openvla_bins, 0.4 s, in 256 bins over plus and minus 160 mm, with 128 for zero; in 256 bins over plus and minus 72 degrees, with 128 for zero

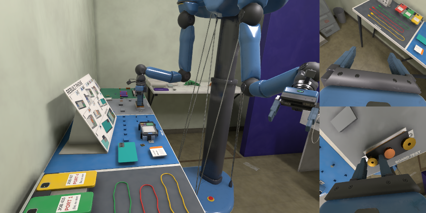R -133 -26 1382, -4 96 29, 15 -28 95, 36. L 412 47 644, -57 75 -34, -71 -24 66, 94. Base. Camera 438, 4 -95 -29

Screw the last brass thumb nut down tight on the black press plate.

128 128 128 128 128 128 1 128 128 128 128 128 128 255 128 128 128
